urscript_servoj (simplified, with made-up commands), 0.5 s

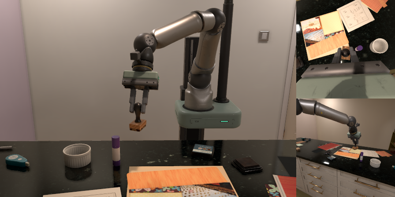R joints -5 38 -56 86 59 52 124, 634 -306 191, 52 -11 -85, -20 -98 0, 25. Torso joints 516. Camera 1498 -285 476, -96 1 -28, 1 100 0
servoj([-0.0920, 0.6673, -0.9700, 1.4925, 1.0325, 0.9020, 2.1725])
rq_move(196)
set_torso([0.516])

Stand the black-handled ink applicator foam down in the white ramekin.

servoj([0.1974, 0.8175, -0.9334, 1.2137, 1.0686, 1.0161, 2.2415])
rq_move(255)
